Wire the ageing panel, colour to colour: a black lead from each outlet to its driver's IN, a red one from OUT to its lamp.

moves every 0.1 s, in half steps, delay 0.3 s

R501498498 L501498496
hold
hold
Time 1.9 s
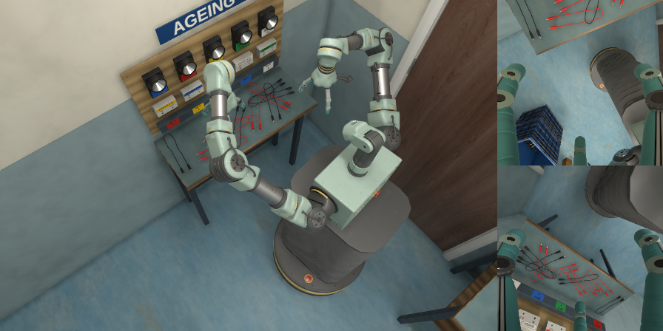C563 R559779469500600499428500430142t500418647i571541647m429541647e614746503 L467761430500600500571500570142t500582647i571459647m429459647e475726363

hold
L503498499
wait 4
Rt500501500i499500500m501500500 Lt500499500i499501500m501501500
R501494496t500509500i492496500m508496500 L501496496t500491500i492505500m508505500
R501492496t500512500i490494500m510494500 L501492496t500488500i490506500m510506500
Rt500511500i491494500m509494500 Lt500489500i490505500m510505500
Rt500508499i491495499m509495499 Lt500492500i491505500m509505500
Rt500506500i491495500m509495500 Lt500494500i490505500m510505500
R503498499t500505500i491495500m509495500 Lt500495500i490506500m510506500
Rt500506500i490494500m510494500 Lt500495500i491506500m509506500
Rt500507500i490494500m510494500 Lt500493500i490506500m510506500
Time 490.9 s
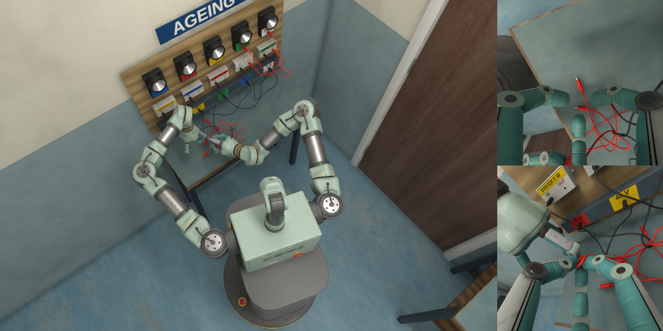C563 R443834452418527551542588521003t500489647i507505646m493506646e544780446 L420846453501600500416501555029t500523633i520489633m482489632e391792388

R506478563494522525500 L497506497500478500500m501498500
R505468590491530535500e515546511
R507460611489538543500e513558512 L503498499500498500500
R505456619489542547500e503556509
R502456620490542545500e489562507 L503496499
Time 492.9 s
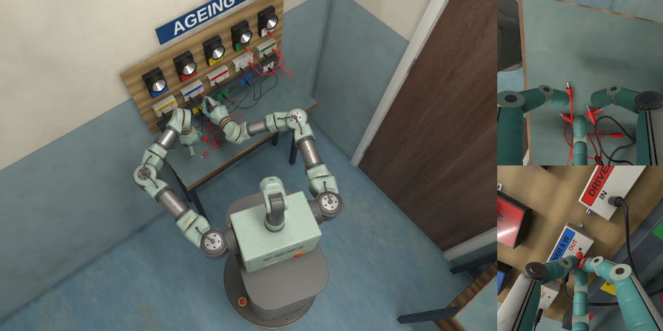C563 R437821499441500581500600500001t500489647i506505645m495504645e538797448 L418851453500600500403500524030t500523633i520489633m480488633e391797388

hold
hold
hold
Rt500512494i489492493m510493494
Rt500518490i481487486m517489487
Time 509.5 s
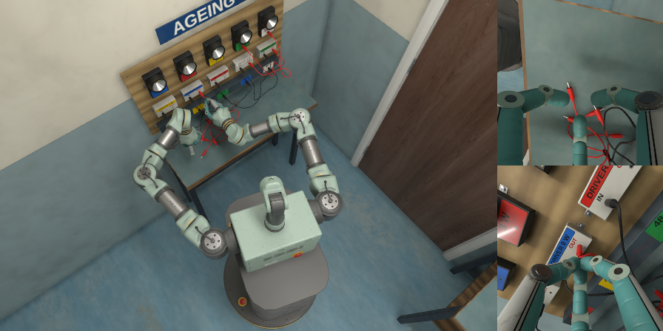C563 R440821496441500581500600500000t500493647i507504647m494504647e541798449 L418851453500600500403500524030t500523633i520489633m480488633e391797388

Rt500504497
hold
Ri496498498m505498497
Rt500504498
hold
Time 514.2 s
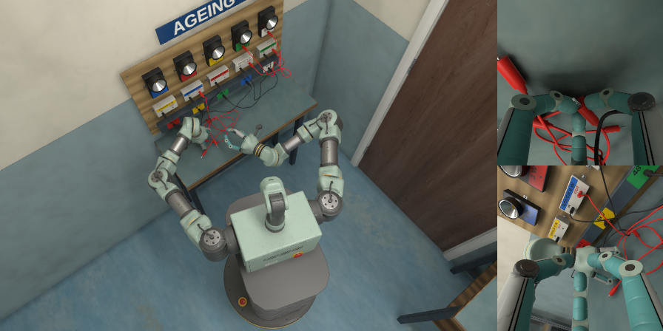C563 R463834461417500556500600500022t500481646i516510646m484510647e571803450 L426874477507596529403500524008t500515632i508494630m491493631e398818393

hold
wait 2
R497500491503498499500 L500494494
R491504481508496496500 L500486487
R481512460513494492500 L496474474
R472518443521492488500 L492464458500502500500
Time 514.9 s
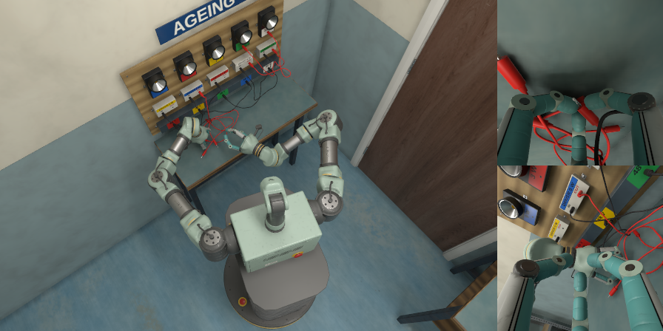C563 R463834461417500556500600501022t500481646i516510646m484510647e571803450 L427874476507596529403500524008t500515632i508494630m492493631e398818393

R465522430524490484500 L486460437499504502500
R465524430526490485500 L477460419499510504500
R472518443521492488500e448510500 L460468401498526508500
R482512459515494492500e462502501 L445474388496544513500
R490504478e477500499 L430484377493562517500
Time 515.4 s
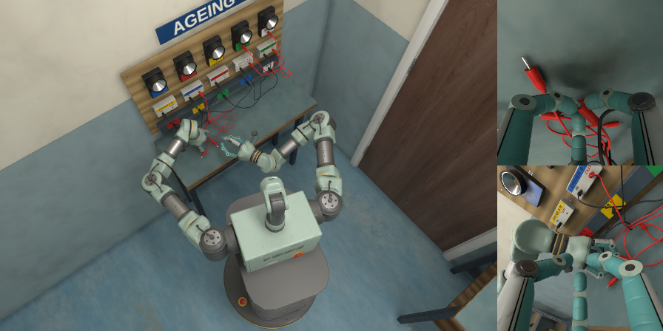C563 R457838450414500551508599515022t500481646i516510646m484510647e562806450 L424868467506596529403499526008t500515632i508494630m492493631e390815386

L423490371491572520500
L415492369491576520500
R503496499 L416490373491578520500
L428484387492580518500
L450474411490580518500
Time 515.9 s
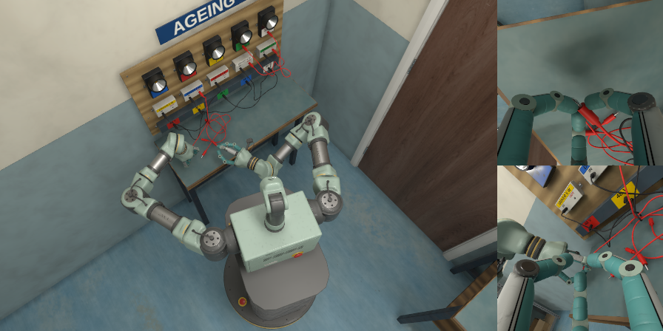C563 R454840444412500548511597521022t500481646i516510646m484510647e557807450 L410864441505597522424490564007t500515633i508494630m492493631e375808365

L496454461491582516500
L542434507489580515500
L584420547489582513500
L606418563489580513500
L620428571490580512500
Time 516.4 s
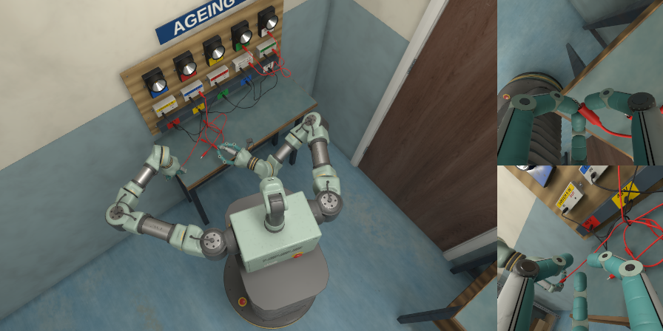C563 R454840444412500548511597521022t500481646i516510646m484510647e557807450 L402858426504599514474488596007t500515633i508494630m492493631e370800354

L625444575489578509500
L621458582489576507500
L609468587490572505500
L584476574493558502500
L557484558496542501500
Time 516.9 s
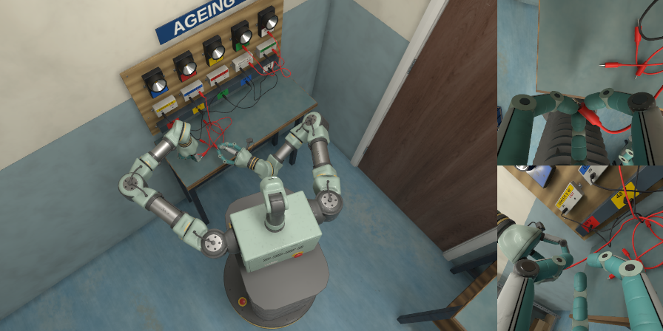C563 R454840444412500548511597521022t500481646i516510646m484510647e557807450 L425844441501600504532496595007t500515633i508494630m492493631e386787380

L530490530
L513494512500510500500
L502496501502502501500
hold
hold
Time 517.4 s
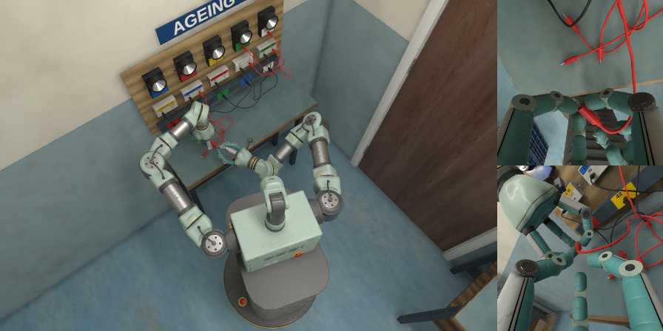C563 R455840444412500548511597521022t500481646i516510646m484510647e557807450 L438841453500600499558500581007t500515633i508494630m492493631e399783393

hold
hold
Rt500495500i504502500m496502500
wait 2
Rt500499500
R499492502506500487500
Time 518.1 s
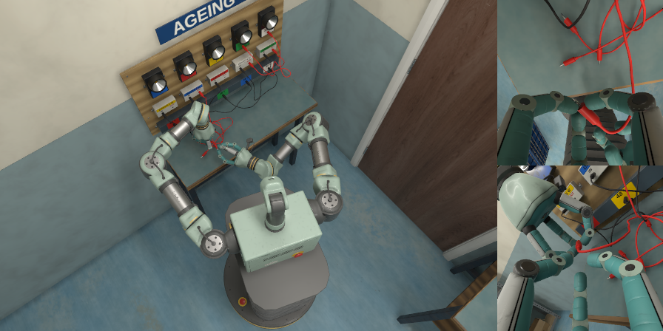C563 R454840444412500548511597521026t500479646i518511646m482511647e557807450 L437841453500600500559500581007t500515633i508494630m492493631e399783393

R495482509516502463500
R486474517521504448500
R474474521521504448500e445362483
R464484522514502461500e443396480
R455494522e448442484
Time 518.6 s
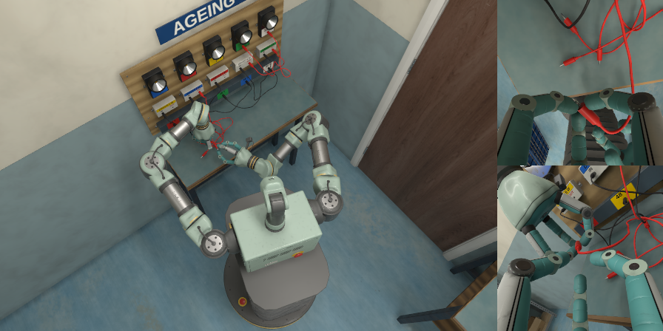C563 R454839446413507549522594526031t500476646i520512646m480512647e555797450 L438841453500600500558500581007t500515633i508494630m492493631e399783393

R457500518
R463506511
R475504507t500505500i497498500m505497500
hold
Rt500504501i497498501m505497500
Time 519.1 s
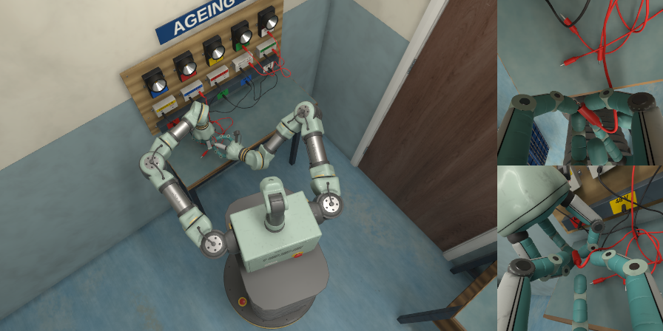C563 R446837450417522551542584533031t500476646i520512646m480512647e544784447 L437841453500600500558500581007t500515633i508494631m492493631e399783393

Rt500504500i497498500m505497499
Rt500505500i496498500m505497500
Rt500506500i496497500m504497500
Rt500505500i496497500m504497500
R499498497500500500500t500501500i499500500m505497500 L505496497
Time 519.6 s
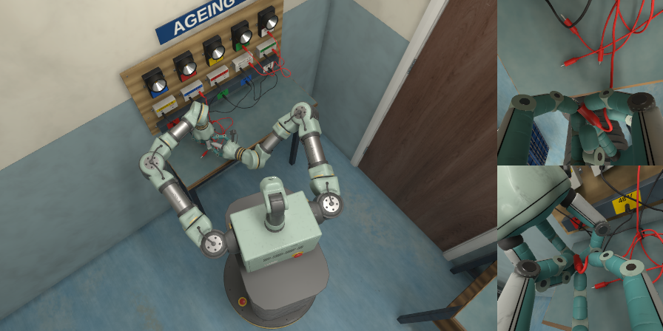C563 R444838451417522551542585533019t500483647i517510647m486508647e543784447 L437842453500600500558500581007t500514632i508493631m493493631e399783393

Rt500504498i495497498m505497498
Rt500508497i490494496m509495495
Rt500511495i486492493m512493492
hold
hold
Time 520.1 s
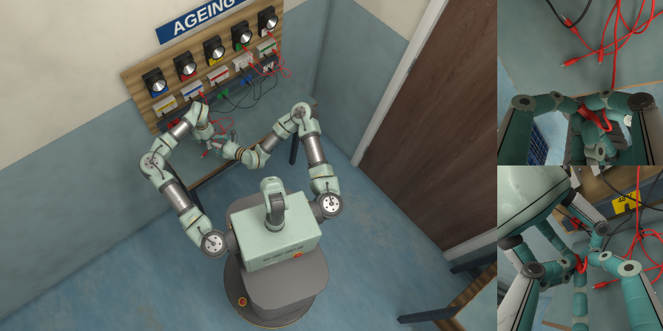C563 R444838451417522552543584532014t500486647i517510647m490506648e543784447 L437842453500600500558500581007t500514633i508493631m493493631e399783393

Ri492495496
hold
hold
hold
hold
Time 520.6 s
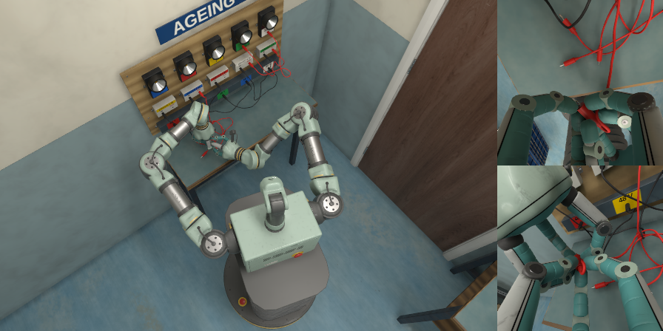C563 R443838451417522551542585533007t500488646i510507645m491507646e543784447 L437842453500600500558500581007t500514633i508493631m493493631e399783393

hold
hold
Rt500508496i493495496m510493494
Rt500503497i497498498m504496496
Rt500496499i503501500m496501499
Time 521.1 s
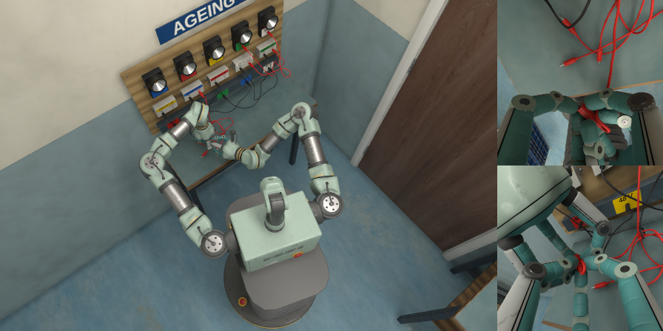C563 R443838451417522551542585533007t500488646i510507645m491507646e543784447 L437842453500600500558500581007t500514633i508493631m493493631e399783393

Rt500493500i506503501m493503500
Rt500493501i507503502m493503501
Rt500493502i506503503
R504494495i505502502m498501500
R514492490t500495501i502501501
R527488479
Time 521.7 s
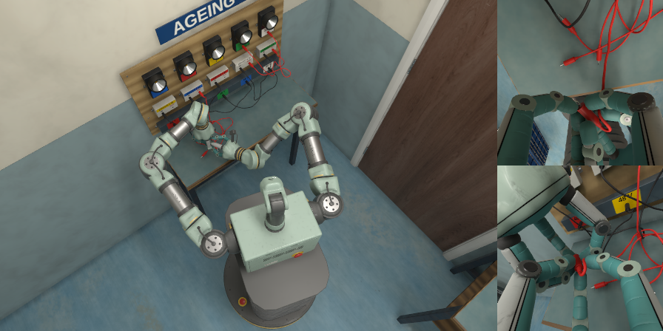C563 R443838451417522551542585533019t500483646i515509646m484509646e543784447 L437841453500600500559500581007t500514633i508493631m493493631e399783393

R545482470i499500500
R555478465
R554476467t500502500
R542480473t500503500
R526486485
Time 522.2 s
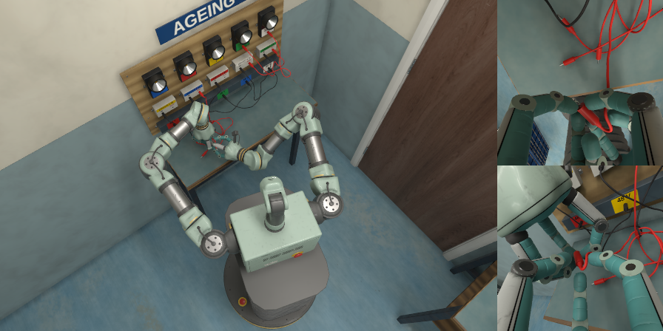C563 R448837448417522551542585533025t500478647i518510647m483510646e547783448 L437841453500600500559500581007t500514633i508493631m493493631e399783393

hold
hold
R501498498
hold
R501498498t500499500
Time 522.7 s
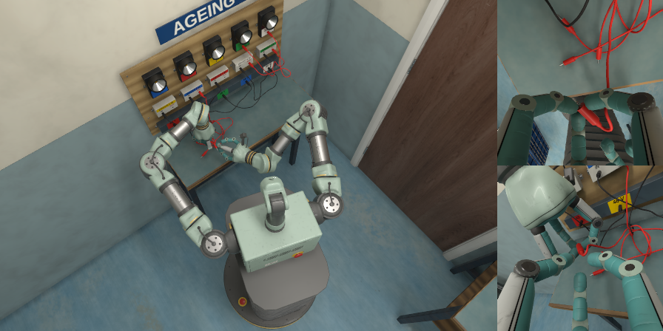C563 R455834444417522551542585533023t500481647i517510647m483510646e551782448 L437841453500600500558500581007t500514633i508493631m493493631e399783393

R497504501489492503500
R494510506474484509500
R489516515460474513500
R486518519453470515500
R479516521463474511500
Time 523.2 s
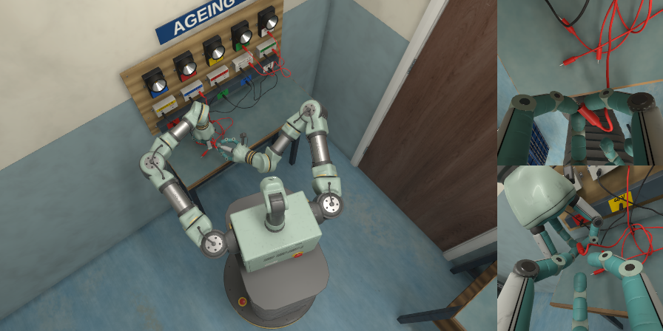C563 R454834445416523549541586531023t500480647i517510647m483510646e552782448 L437841453500600500558500581007t500514633i508493631m493493631e399783393

R469510518e505520504
R464506514
R463502511497498501500
R468500509
R476500509t500503500i497498500m501499501
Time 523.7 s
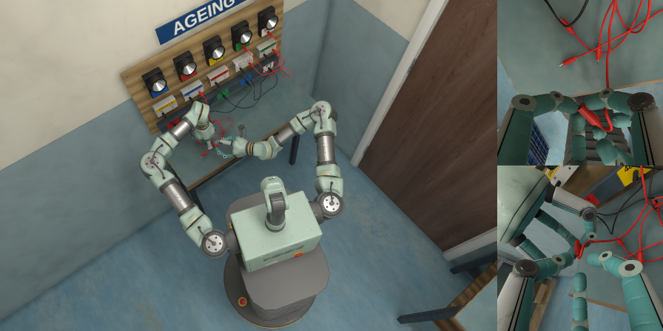C563 R449838449407525528530594514023t500480647i517510647m483510646e561786449 L438841453500600500558500581007t500514633i508493631m493493631e399783393

R483498507t500506500i495497500m504498501
R492496506i495497500m504498500
R499492504t500506500i495497500m505497500
R499490502t500501500i495497500m505497500
Rt500500499i495496499m505497499
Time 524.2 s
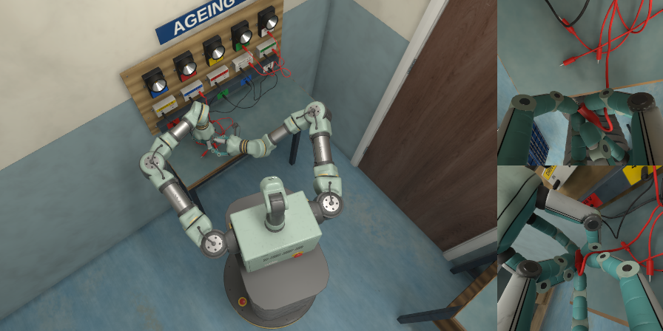C563 R444839451407525528530595513015t500484647i513508647m486508647e557787449 L437841453500600500558500581007t500514633i508493631m493493631e399783393

R500494500i495495499m506497499
Rt500502499i499497499m502498499
Rt500506498i496496497m505496497
Rt500509496i492494494m509494494
Rt500510496i489492493m512492493
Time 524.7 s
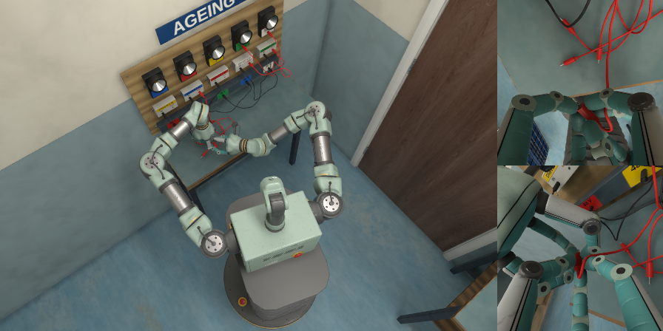C563 R444838452407525528530595513009t500485647i508507647m490506648e557787449 L437841453500600500558500581007t500514633i508493631m493493631e399783393

hold
Rt500509496
hold
Rt500508496i491493495m509493494 Lm503504498
Rt500507497i493494496m507494495 Lt500498499i498502499m501502499
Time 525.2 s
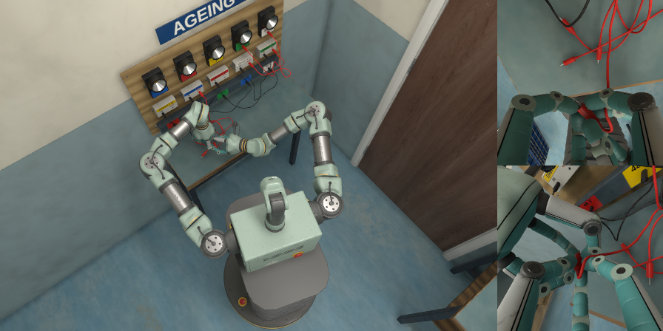C563 R444838452407525528530595513007t500487647i508506646m492506647e557787449 L437841453500600500558500581007t500514633i508493631m493493631e399783393

Rm508494495 Lt500501500i501500500m499500500
Rm507494495 Lt500502500i502499500m498499500
Ri492494495m508494495 Lt500503500i503499500m497499500
Lt500504500i504498500m496498500
Lt500508500i510496501m490496501
Lt500507500i510496501m488496502
Lt500504500i507498501m487497502
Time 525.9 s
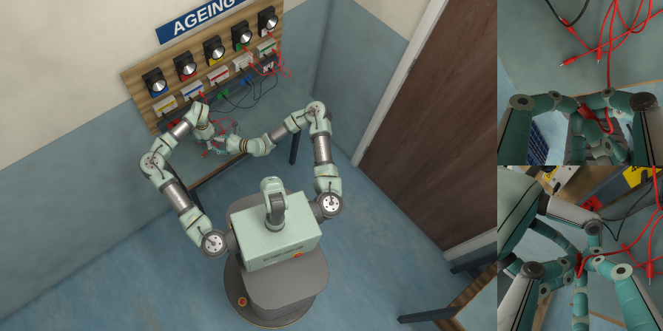C563 R444838452407525528530595513007t500487647i508506646m491506646e557787449 L437841453500600500558500581011t500517633i509492631m492492630e399783393

Lt500499500m490498502
Lm493500502
hold
Lm498501501
L496494499m500502501
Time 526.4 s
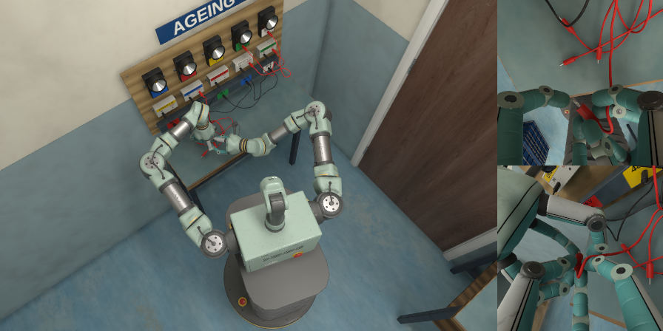C563 R444838452407525528530595513007t500487647i508506646m491506646e557787449 L437841453500600500559500581032t500523633i519489632m477487632e399783393

L491492501
L485480502m501502500
L484468499m503502499
L490452491500496500500m504501499
L501444477500488500500
L499452464500468500500
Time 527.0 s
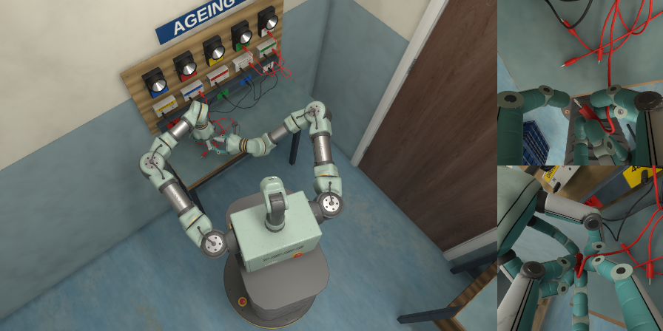C563 R443838452407525528530595513007t500487647i508506646m491506646e557787449 L436840453500600500559500581032t500522633i520489632m476488634e399781392

L492472453500442500500
L472496456500418500500
L456512461500400500500
L441522473500392500500
L432524483500388500500
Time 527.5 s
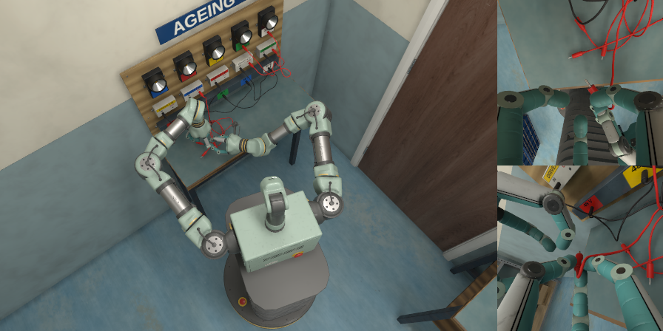C563 R444838452407525528529595513007t500487647i508506646m491506646e557787449 L434831447500600500540500592029t500522633i520489632m479489633e395778387

L428524490500388500500
L427522494500386500500
L432524489500386500500e472542476
L438528483500388500500
R493492502501506503500 L445534476500388500500
